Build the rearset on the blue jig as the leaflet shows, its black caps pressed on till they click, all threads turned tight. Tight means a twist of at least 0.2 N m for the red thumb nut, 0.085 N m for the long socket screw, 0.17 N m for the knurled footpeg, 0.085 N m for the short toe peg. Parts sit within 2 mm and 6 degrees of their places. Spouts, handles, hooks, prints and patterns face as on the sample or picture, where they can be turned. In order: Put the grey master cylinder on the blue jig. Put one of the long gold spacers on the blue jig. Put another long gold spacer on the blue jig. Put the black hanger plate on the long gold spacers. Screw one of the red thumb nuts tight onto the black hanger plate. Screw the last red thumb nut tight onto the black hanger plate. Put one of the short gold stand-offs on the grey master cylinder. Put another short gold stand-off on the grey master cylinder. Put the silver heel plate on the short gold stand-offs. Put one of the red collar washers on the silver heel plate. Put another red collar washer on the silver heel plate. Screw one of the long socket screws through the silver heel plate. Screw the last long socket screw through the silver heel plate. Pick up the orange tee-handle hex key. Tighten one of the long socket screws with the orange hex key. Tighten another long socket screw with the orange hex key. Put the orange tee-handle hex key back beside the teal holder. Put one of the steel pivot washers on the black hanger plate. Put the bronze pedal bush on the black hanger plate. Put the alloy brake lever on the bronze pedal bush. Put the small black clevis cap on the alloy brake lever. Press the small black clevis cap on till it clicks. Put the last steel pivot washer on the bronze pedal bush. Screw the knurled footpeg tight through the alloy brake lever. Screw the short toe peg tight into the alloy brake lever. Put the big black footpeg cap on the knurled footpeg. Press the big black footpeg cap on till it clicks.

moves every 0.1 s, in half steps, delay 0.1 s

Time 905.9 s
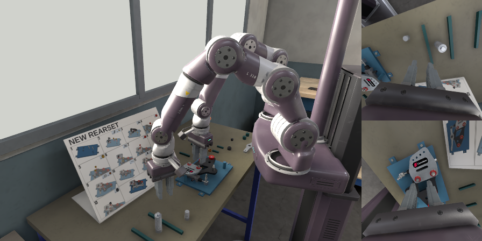C523 R520634461500600500430500572037e557520475 L485632405499600500412499453027e527519405

R527476616500436500510
R528480620502434499500
R526480620502434499510
R526480619502434499500
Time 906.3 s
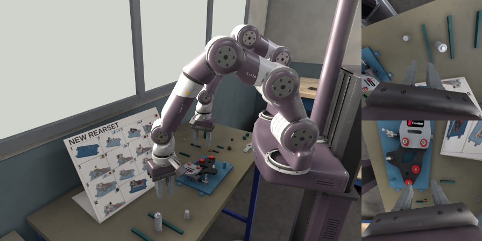C523 R525629486500600499405500533057e563513489 L485632406499600500412499453027e527519405

R526482620502432499510
R526482620502434499500
R526482620504434499510
R526482619504434500500
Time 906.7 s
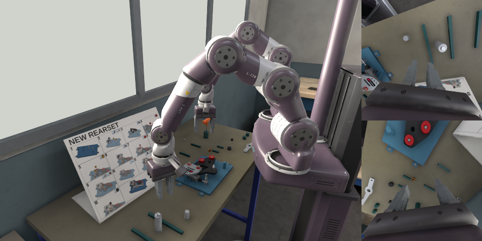C523 R530625511500600498401500484077e568510502 L485632406499600500412499453027e527519405

R526480619503434501509
R527482616502436499500
R525486610504438499507
R520490597504446499500
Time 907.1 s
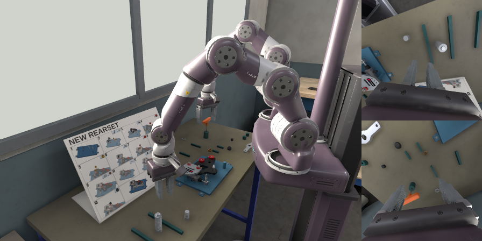C523 R535621536500600498420498440093e572509514 L485632406499600500412499453027e527519405

R518496581502456499500
R513502557502470499500
R508506531504482499500
R505504513
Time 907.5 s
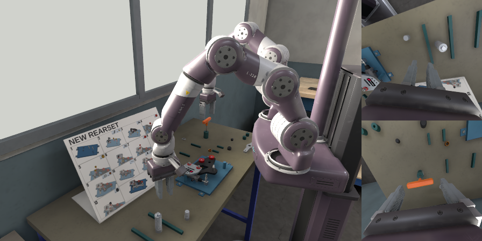C523 R538621551500600498441499419093e573511522 L485632406499600500412499453027e527519405

hold
hold
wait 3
R499498498
hold
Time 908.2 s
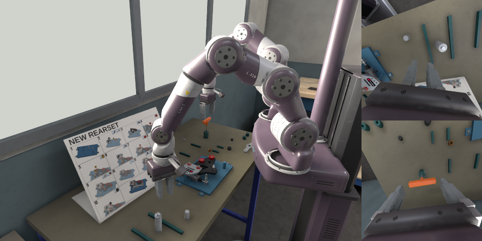C523 R538622552500600500442500418093e573511523 L485632406499600500412499453027e527519405

hold
hold
R502514499
R502528499
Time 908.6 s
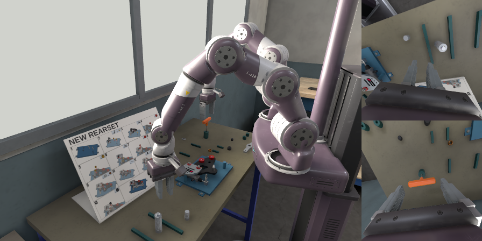C523 R538622552500600500442500418093e573511523 L485632406499600500412499453027e527519405

R503538501
R501538502
R502530499
R503518497
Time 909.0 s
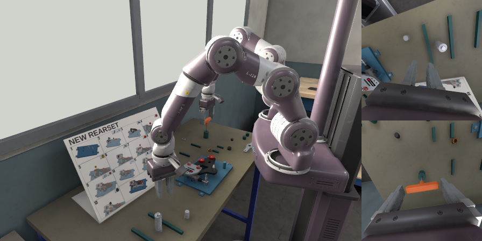C523 R538630552501600500442500418093e570516526 L485632406499600500412499453027e527519405

R502506499
hold
hold
R502500499500500500460
R502500499500500500460
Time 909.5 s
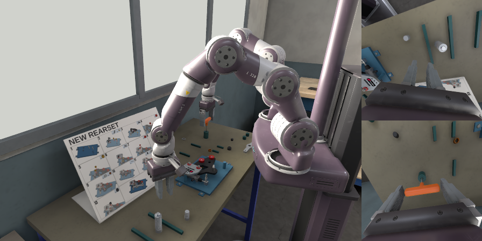C523 R538632552500600500442500418093e569517527 L485632406499600500412499453027e527519405

R502498499500500500460
R502498499500500500490
R502498499500500500490
R502498499501500502490
hold
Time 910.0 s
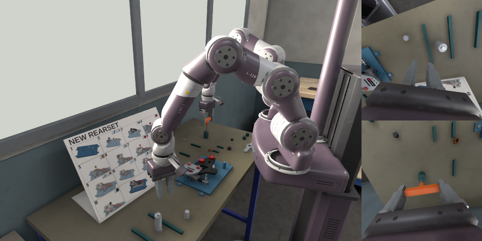C523 R538632552500600500442500418079e569517527 L485632406499600500412499453027e527519405

R501498497500500500500
hold
hold
hold
R502482499
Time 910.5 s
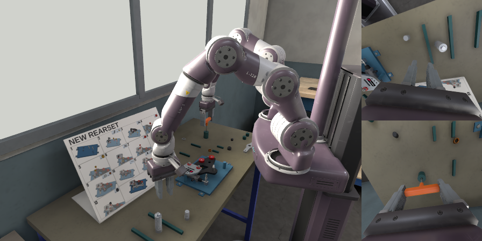C523 R538632552500600500442500418079e569517526 L485632406499600500412499453027e527519405

R502464499
R502448499
R500440496500496500500
R495442476500474500500
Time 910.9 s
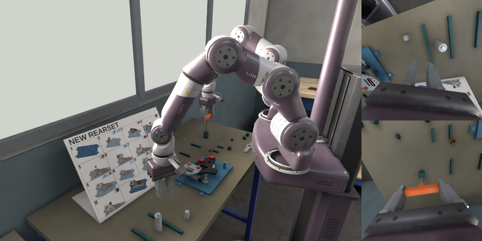C523 R538626552500600500442500418079e572513524 L485632406499600500412499453027e527519405

R487450454498448501500
R479466427497420499500
R472480408499400498500
R468486399500390500500
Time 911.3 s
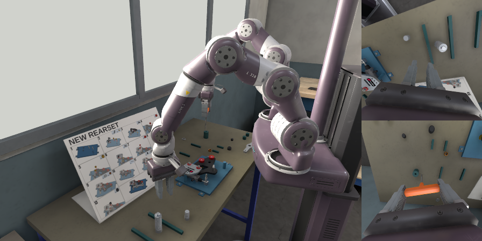C523 R535615543500600500475500403079e575507516 L485632406499600500412499453027e527519405

R470488398498388501500
R470490398498386501500
R470492398498386501500
R470492398498386501500
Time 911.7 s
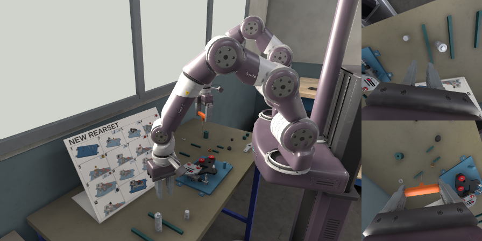C523 R528613521500600501555500416079e574505505 L485632406499600500412499453027e527519405

R470490398497386499500
R470490398497386499500
R470492398496386501500
R470492398496388501500
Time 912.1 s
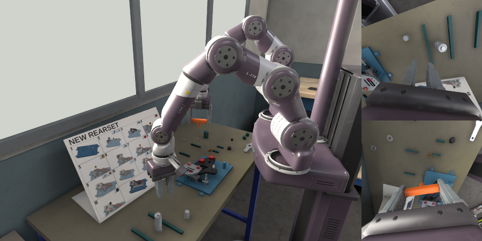C523 R521611499501600501599499486079e572505496 L485632406499600500412499453027e527519405

R468492399498388501500
R468496399498388501500
R470500404498394501500
R475504417498406501500
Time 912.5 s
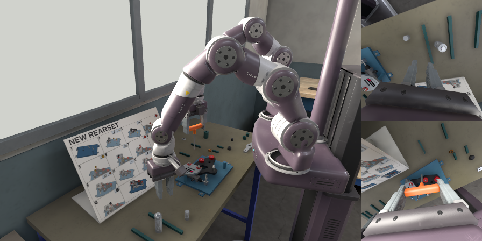C523 R515610477501600500577499564079e567507487 L485632405499600500412499453027e527519405

R481508432498424501500
R487514456498450501500
R495516476498472501500
R499510492498488501500
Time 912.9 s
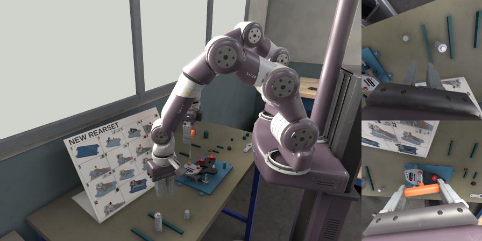C523 R510612463501600500531499595079e562511480 L485632405499600500412499453027e527519405

hold
hold
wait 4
R503498503
hold
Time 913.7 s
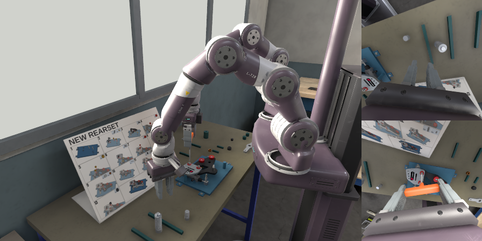C523 R510613462501600500526500597079e561512479 L485632405499600500412499453027e527519405

hold
hold
R503504501
R503510501501500502500
R503510501
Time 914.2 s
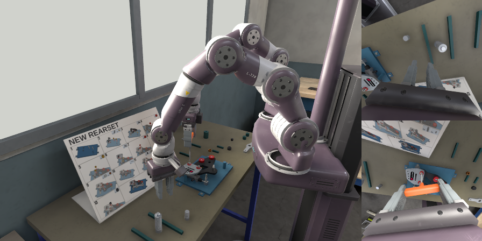C523 R510614462501600500526500597079e561512479 L485632405499600500412499453027e527519405

R502508499499500503500
R503506501
R503504501500508500500
R503502501500546500500
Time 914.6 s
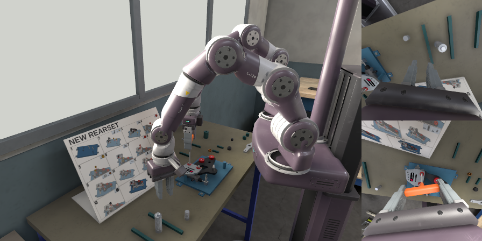C523 R510616462499600500526501597079e561513479 L485632405499600500412499453027e527519405

R503504501500586500500
R503504501500606500500
R503502501500612500500
R503498501500612500500
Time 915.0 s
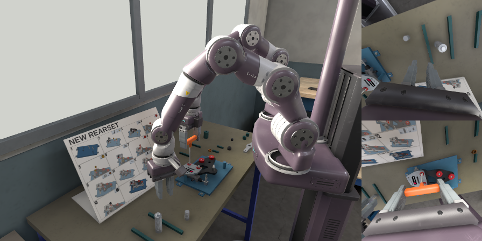C523 R510616462499600500571500570079e561513479 L485632405499600500412499453027e527519405

R503498501500608500500
R503498501500608500500
R503498501499610498500
R503498501499610498500
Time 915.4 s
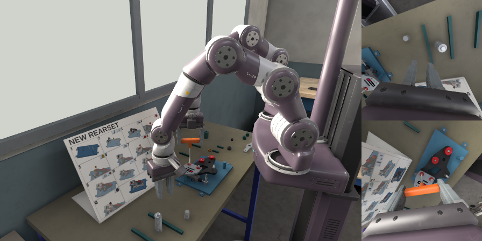C523 R510616462500600501600500495079e560513479 L485632405499600500412499453027e527519405

R503498501500610500500
R503498501500608500500
R503498501500608500500
R503498501498610501500
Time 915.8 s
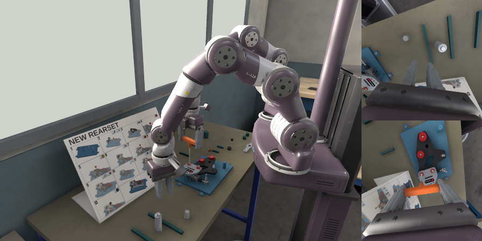C523 R510616462501600501564500423079e560514479 L485632405499600500412499453027e527519405

R503498501498610501500
R503498501497612499500
R503498501499610498500
R503498501500610500500
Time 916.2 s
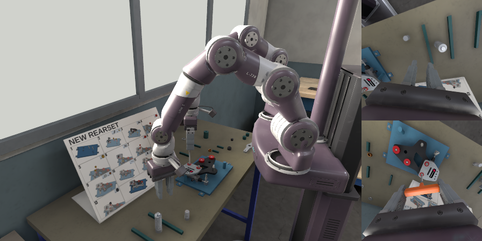C523 R510616462501600500487500401079e560514479 L485632405499600500412499453027e527519405

R503498501500610500500
R503498501498612501500
R503498501498606501500
R503498501500566500500
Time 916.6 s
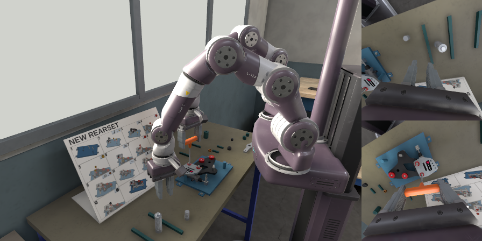C523 R510616462501600499418500442079e560513479 L485632405499600500412499453027e527519405

R502498499498526501500
R503498501498508501500
hold
hold
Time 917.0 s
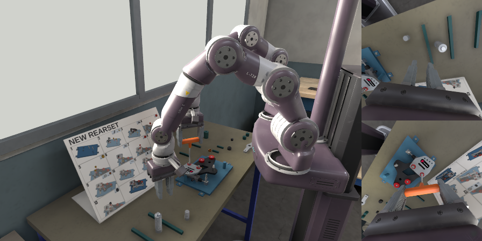C523 R510616462501600499405501468079e560513479 L485632405499600500412499453027e527519405

R500498500498494501500
R500498500498486501500
R502498499498488501500
hold
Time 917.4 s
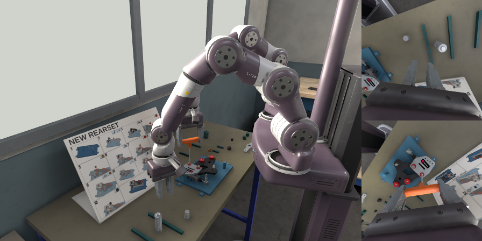C523 R510616462501600499407501463079e560514479 L485632405499600500412499453027e527519405

hold
hold
R503484501
R502472499501492502500
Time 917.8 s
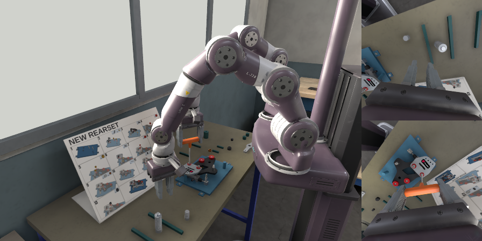C523 R510616462501600499408501461079e560513479 L485632405499600500412499453027e527519405

R504474499501464502500
R508484499500432500500
R509492496500410500500
R511494496501400502500
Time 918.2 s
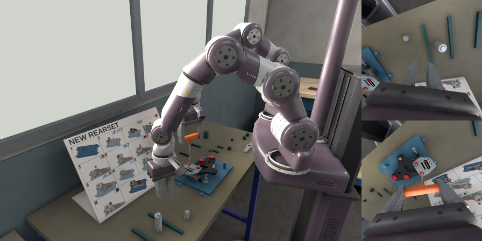C523 R510612461501600499421500438079e562511480 L485632405499600500412499453027e527519405

R511494496501396502500
R511494496500394500500
R511496496502396499500
R511498496502396499500
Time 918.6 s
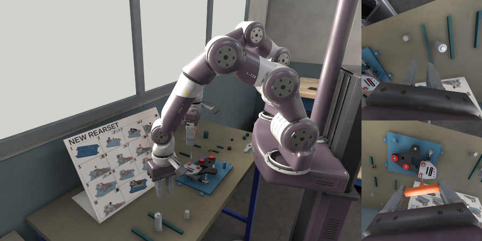C523 R512611460500600499487499401079e564510479 L485632405499600500412499453027e527519405

R511498496500396500500
R511496494500394500500
R511496494500394500500
R509498496500396500500
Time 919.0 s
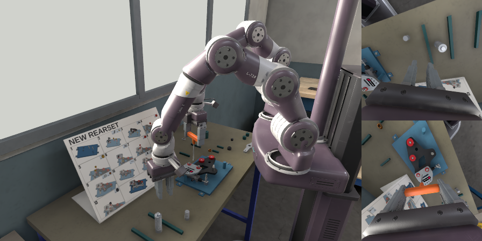C523 R514611459501600500561500421079e565510479 L485632405499600500412499453027e527519405

R509498496500396500500
R511498496500396500500
R511498496500396500500
R511498496500394500500
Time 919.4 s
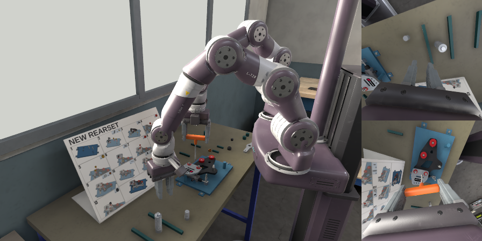C523 R516611458501600500599499487079e566509478 L485632405499600500412499453027e527519405

R511500496500394500500
R511500496498396501500
R509500496498400501500
R509502496501406502500
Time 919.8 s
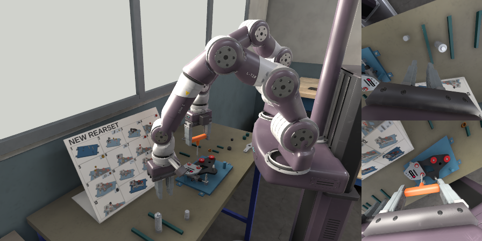C523 R518611457501600500579500562079e567509478 L485632405499600500412499453027e527519405

R509504496501418502500
R507504497500434500500
R506506498500456500500
R504508500498474501500
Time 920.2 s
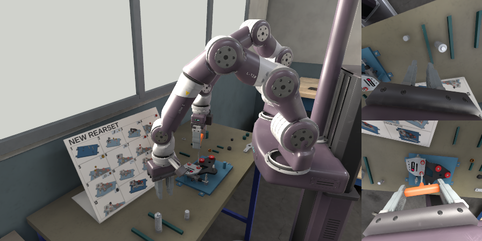C523 R519612456500600500529500596079e568509477 L485632405499600500412499453027e527519405

hold
R503500501501498502500
hold
R503498501500500500500
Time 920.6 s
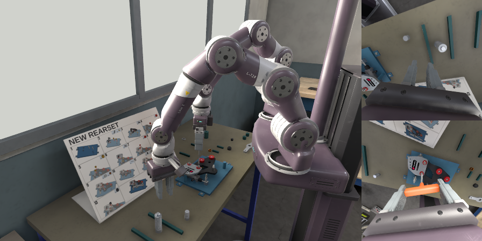C523 R519613455500600500517500599079e567509477 L485632405499600500412499453027e527519405

hold
hold
R502504499
R502510499
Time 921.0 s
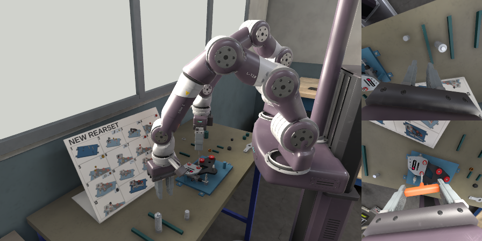C523 R519613455500600500517500599079e567509477 L485632405499600500412499453027e527519405

R503510501
R503506501
R503504501
R503504501501506502500
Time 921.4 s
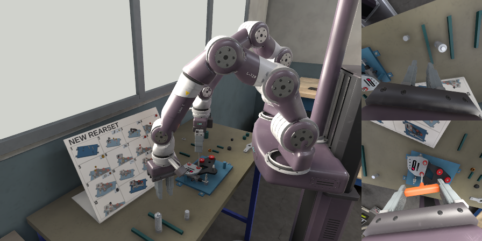C523 R519615455500600500517500599079e566510477 L485632405499600500412499453027e527519405

R503502501500544500500
R503500501500586500500
R503498501500606500500
R503498501500610500500
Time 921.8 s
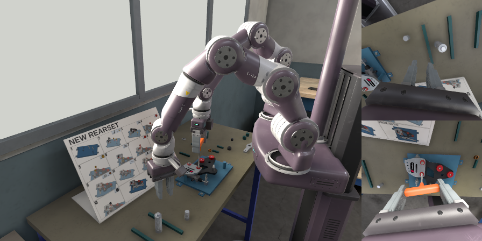C523 R519616455499600500548500588079e566511476 L485632405499600500412499453027e527519405

R503498501500608500500
R503498501500610500500
R503498501500610500500
R503498501499610498500
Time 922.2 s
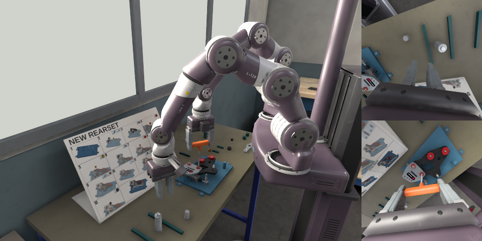C523 R519616455500600501597500525079e566511476 L485632405499600500412499453027e527519405

R503498501499610498500
R503498501500610500500
R503498501500610500500
R503498501499608498500
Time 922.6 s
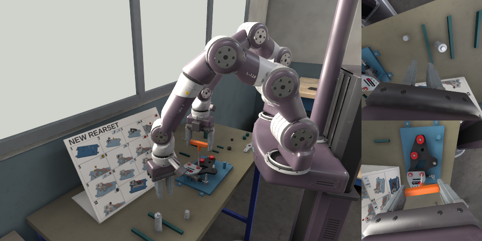C523 R519616455501600501583500445079e566511476 L485632405499600500412499453027e527519405

R503498501497610499500
R503498501498610501500
R503498501500610500500
R503498501499612498500
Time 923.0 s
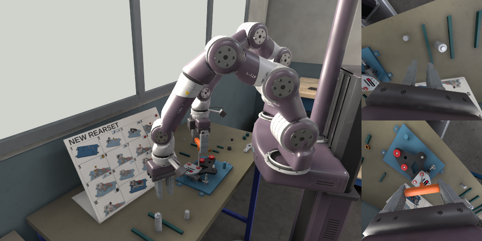C523 R519616455501600500517500401079e565511476 L485632405499600500412499453027e527519405

R503498501498612501500
R503500501498612501500
R503500501498612501500
R503500501498604501500
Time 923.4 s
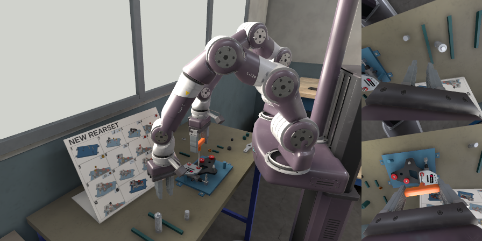C523 R519616455501600499439500421079e565511477 L485632405499600500412499453027e527519405

R502500499499566498500
R500500500499526498500
R503500501498508501500
hold
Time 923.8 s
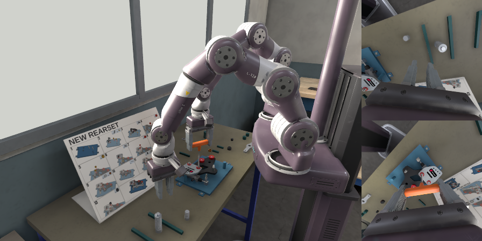C523 R519616455502600499409501458079e565511476 L485632405499600500412499453027e527519405

hold
R502500499500494500500
R502500499498486501500
R503500501498488501500
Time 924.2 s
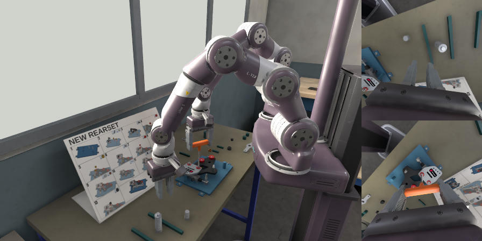C523 R519616455501600499410501457079e565511477 L485632405499600500412499453027e527519405

hold
hold
R502484499
R503468507500498500500
